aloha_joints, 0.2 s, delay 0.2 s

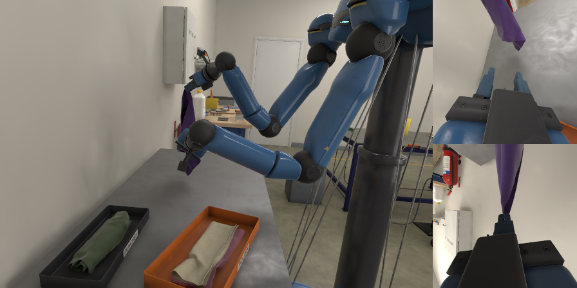R joints -27 31 113 -56 -100 -162, 620 -142 411, 68 -56 -47, 52 82 -23, 2. L joints 8 14 99 59 -89 -105, 579 91 206, 33 -82 -47, -82 0 -57, 45. Torso joints 756. Base. Camera 414 1003 469, 7 -97 -24, -100 -8 5
[0.135, 0.237, 1.722, 1.026, -1.550, -1.824, 0.48, -0.475, 0.548, 1.969, -0.971, -1.746, -2.823, 0.02, 0.756, 0.000, 0.000, 0.000]

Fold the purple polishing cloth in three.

[0.135, 0.237, 1.723, 1.026, -1.550, -1.824, 0.48, -0.475, 0.548, 1.969, -0.972, -1.746, -2.824, 0.00, 0.756, 0.000, 0.000, 0.000]
